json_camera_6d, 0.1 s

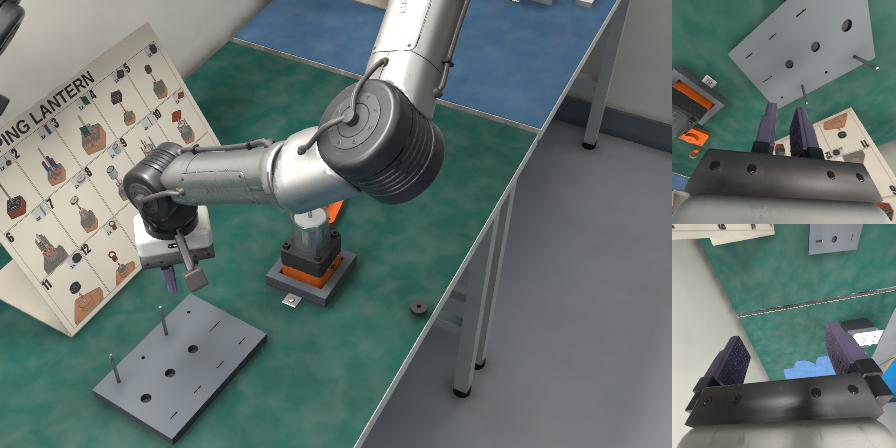R -439 -14 1002, 1 71 70, 88 32 -34, 94. L -209 70 1224, 2 71 70, -98 17 -15, 20. Base. Camera 1046, -1 -71 -70
{"right": {"position": [-0.439, -0.014, 1.002], "rotation": [0.469, -0.621, 0.628, 0.883, 0.323, -0.340], "gripper": 0.094}, "left": {"position": [-0.209, 0.070, 1.224], "rotation": [0.221, 0.680, -0.699, -0.975, 0.166, -0.147], "gripper": 0.020}, "base": [0.000, 0.000, 0.000]}

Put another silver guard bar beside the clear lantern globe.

{"right": {"position": [-0.439, -0.014, 1.002], "rotation": [0.469, -0.621, 0.628, 0.883, 0.323, -0.340], "gripper": 0.094}, "left": {"position": [-0.239, 0.093, 1.230], "rotation": [0.207, 0.685, -0.699, -0.978, 0.151, -0.143], "gripper": 0.020}, "base": [0.000, 0.000, 0.000]}
